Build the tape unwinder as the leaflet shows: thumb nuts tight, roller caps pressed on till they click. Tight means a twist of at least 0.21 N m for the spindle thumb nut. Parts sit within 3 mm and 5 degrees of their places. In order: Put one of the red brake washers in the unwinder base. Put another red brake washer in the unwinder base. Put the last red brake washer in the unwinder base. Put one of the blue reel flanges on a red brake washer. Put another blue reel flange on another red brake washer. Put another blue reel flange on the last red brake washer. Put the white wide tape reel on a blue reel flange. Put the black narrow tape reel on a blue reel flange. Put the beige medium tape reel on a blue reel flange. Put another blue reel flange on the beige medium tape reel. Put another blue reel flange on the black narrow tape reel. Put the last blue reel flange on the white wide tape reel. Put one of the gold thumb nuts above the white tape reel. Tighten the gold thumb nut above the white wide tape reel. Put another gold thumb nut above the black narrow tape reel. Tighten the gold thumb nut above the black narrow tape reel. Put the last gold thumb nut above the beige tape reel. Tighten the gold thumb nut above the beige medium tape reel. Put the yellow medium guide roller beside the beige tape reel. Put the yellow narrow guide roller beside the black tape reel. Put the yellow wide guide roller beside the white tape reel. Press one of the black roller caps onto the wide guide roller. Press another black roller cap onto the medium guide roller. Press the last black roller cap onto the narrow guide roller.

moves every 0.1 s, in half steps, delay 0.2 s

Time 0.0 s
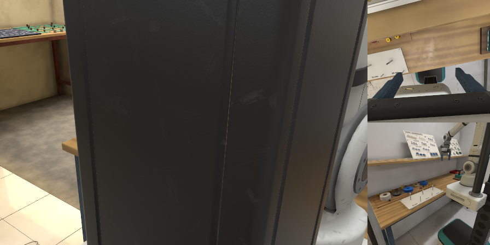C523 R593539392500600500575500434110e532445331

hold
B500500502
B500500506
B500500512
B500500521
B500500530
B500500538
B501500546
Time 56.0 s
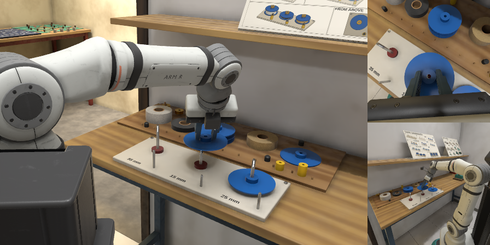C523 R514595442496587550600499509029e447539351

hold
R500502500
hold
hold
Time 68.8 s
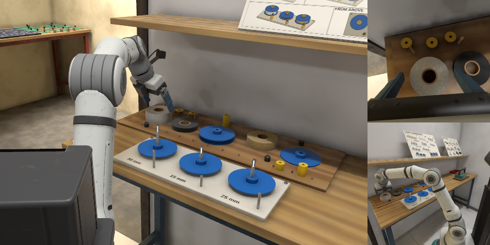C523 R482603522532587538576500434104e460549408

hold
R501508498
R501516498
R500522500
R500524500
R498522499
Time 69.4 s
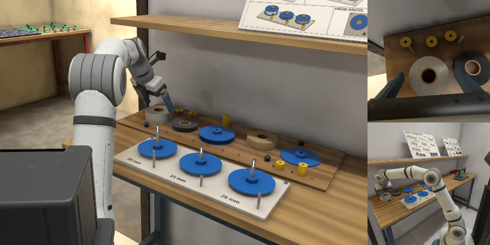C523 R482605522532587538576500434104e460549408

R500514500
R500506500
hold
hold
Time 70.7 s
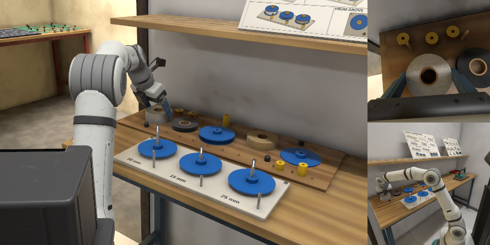C523 R482609522532587538576500435089e460549408

R499456460
R502452434
R504452412500502500500
R507454400
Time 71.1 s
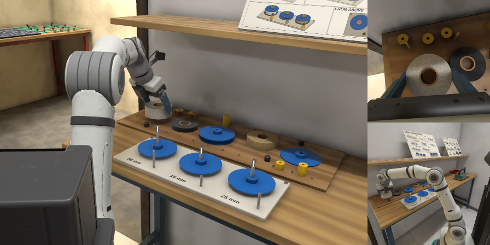C523 R482601514532587538576500435089e460545399

R507456396
R507458396498502499500
R507460396
R509462396
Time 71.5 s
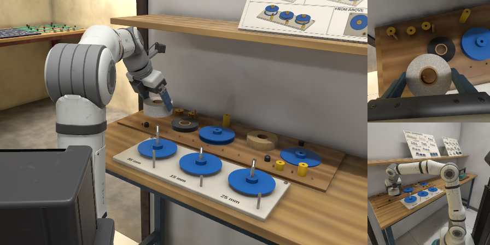C523 R483592493533586538575500434089e459539378

R509468396
R506478404498502499500
R506492414
R504508435
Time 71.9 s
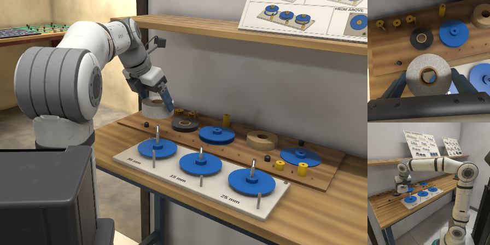C523 R484585471534586537574500433089e458538357

R504524457
R502540480
R500554492
R499558498
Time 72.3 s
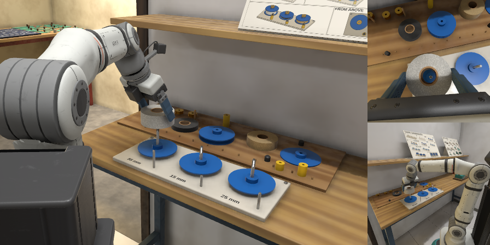C523 R485590461534587537574500433089e457539347

R500552500
R500538500
R500522500
R500510500
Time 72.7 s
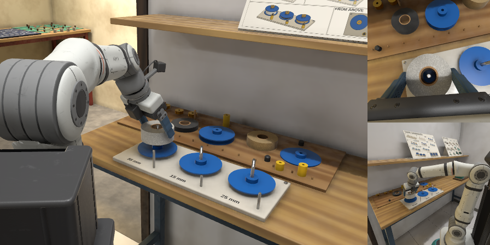C523 R485601461534587537574499433089e457539348

hold
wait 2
R500502500
R501506498
R501506498
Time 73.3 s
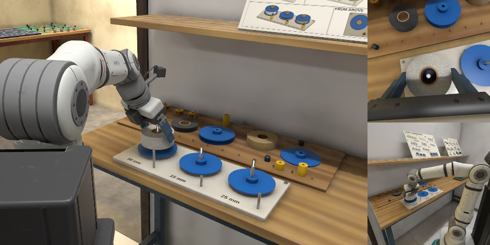C523 R485602461534587537574499433089e457539348

R500506500
R500508500
R500508500
hold
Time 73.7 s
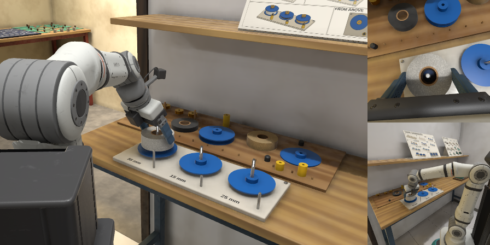C523 R485604461534587537574500433089e457539348

hold
hold
R500502500
R500506500
R500506500
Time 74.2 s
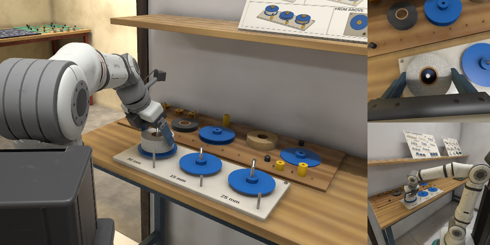C523 R485605461534587537574500433089e457539348

R500504500502500501514
R500502500
hold
hold
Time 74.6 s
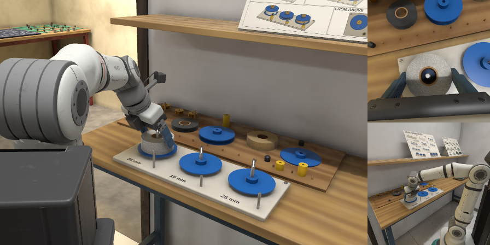C523 R485606461533587537574500433093e457539348

R502498501
R501490502
R505480505498498499500
R515470519496494501500
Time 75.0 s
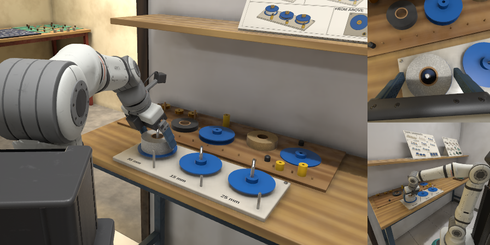C523 R485605461534587537574500433103e457539348

R525468536496488501500
R529480558496482501500
R533494576493476502500
R535508589493472504500
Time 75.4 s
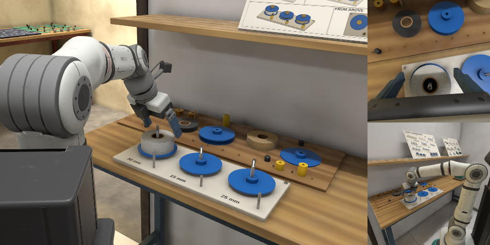C523 R490599468530588537579499439103e458538355

R534512595495470503500
R532514594497470503500
R530514592497472503500
R529514581499476502500
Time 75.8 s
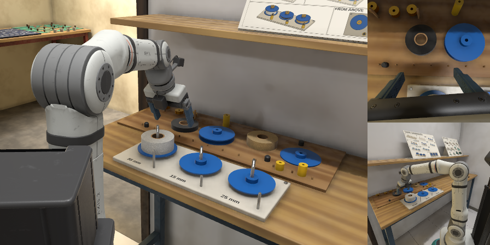C523 R497601487520590538590498457103e462539376

R524514569499478502500
R518512553499482502500
R513512541500486500500
R509510527502492501500
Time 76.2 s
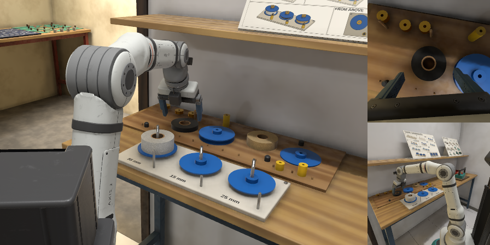C523 R502604502512591539596500473103e468543391

R506510516502496501500
hold
hold
hold
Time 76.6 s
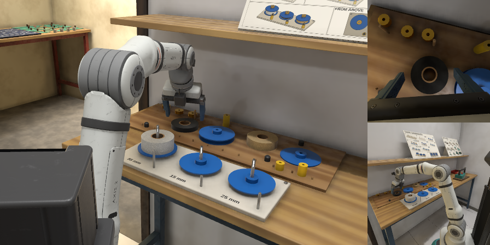C523 R504606506510591540597500477103e469544395

R500508500
R500516500
R500524500
R500528500
R500524500
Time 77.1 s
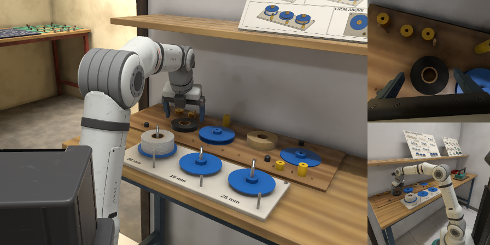C523 R504608506510591540597500477103e469545395

R500516500
hold
R500502500
hold
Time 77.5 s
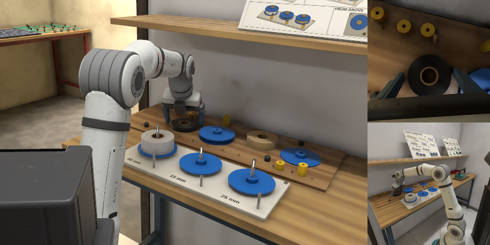C523 R504613506510591540597500477103e469545396

R500500500500500500475
hold
hold
hold
hold
